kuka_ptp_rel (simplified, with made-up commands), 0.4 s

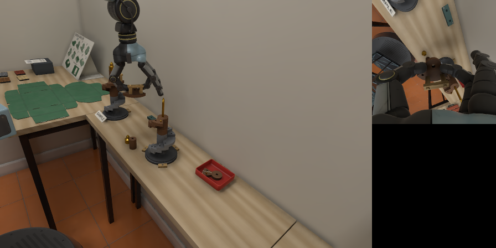R joints 4 18 -16 125 4 32 26, 565 -171 211, 8 -7 -99, 67 -74 10, 29, tips 0 -28 158, 30 95 176, 0 24 160, -30 95 176. Torso joints 523. Camera -22 -760 550, 74 44 -50, 55 -83 9

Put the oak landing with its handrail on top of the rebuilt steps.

PTP_REL {A1 11.97, A2 -2.51, A3 2.80, A4 -3.35, A5 1.60, A6 4.80, A7 -25.96}
GRIP(13.7)
